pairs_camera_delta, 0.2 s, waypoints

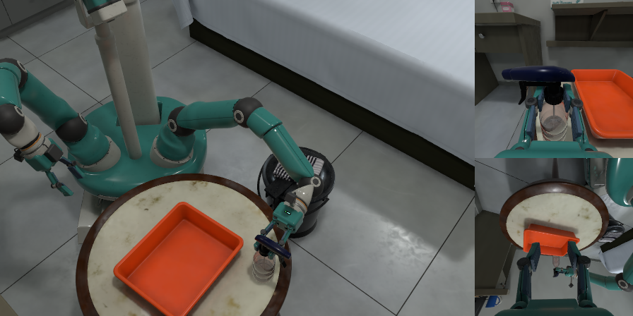R -438 66 1204, 45 68 59, 28 -73 63, 50. L 74 237 1183, -58 68 -45, -81 -42 42, 32. Camera 1682, 0 -65 -76

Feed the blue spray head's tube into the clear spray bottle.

R: position x=+1 y=+1 z=+0 rotation rx=+1.9 ry=-4.9 rz=+4.3 | L: position x=+19 y=-16 z=+16 rotation rx=+0.2 ry=+0.1 rz=-0.1 grip=+15
